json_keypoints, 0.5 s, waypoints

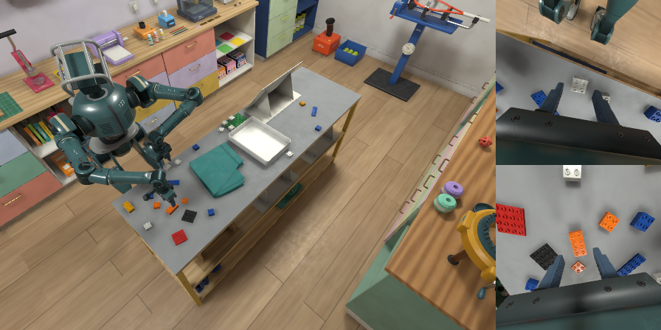R 579 -70 885, 0 1 -100, -99 -10 0, 54. L 341 78 857, -1 0 -100, -16 99 0, 54. Base. Camera 1340 -320 2114, -41 45 -80, 74 68 1
{"right": {"points": [578.8, -71.1, 1005.4, 616.2, -65.9, 885.5, 542.1, -73.5, 885.2]}, "left": {"points": [341.8, 78.8, 976.6, 335.2, 115.1, 856.5, 347.1, 41.6, 856.7]}, "base": [0.0, 0.0, 0.000]}

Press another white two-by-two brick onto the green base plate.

{"right": {"points": [578.5, -71.2, 1005.4, 615.9, -66.0, 885.5, 541.8, -73.6, 885.3]}, "left": {"points": [342.6, 81.4, 944.2, 336.1, 117.7, 824.1, 347.9, 44.2, 824.3]}}
